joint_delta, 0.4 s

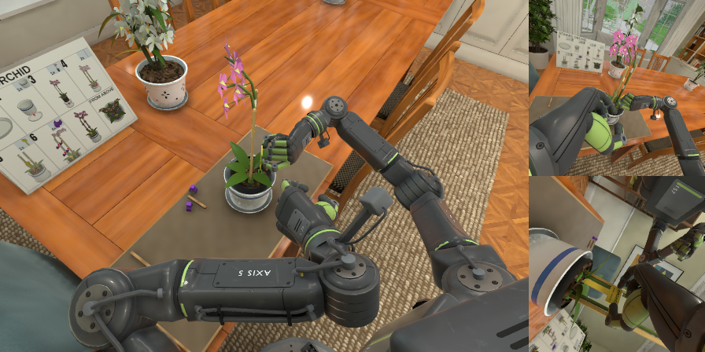R joints 53 47 -35 72 133 -82 -156, 558 -207 986, 63 74 -24, -77 64 -3, 19, tips 18 22 107, 17 68 108, 6 45 63, -10 42 56, -21 40 52. L joints 95 0 -66 129 44 -109 150, 335 -144 1124, 26 -78 -57, -95 -33 1, 10, tips 18 -30 106, 18 -65 108, 6 -43 74, -10 -40 66, -22 -38 59. Torso joints 341. Base. Camera 175 143 1573, 43 -42 -80, -63 -77 7

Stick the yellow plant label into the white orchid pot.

R487496504496499501485485t500503499i500494498m500500500r500500499l501500500 L500500500500500500500499t500501500i500500500m500500500r500500500l500500500 B500500500
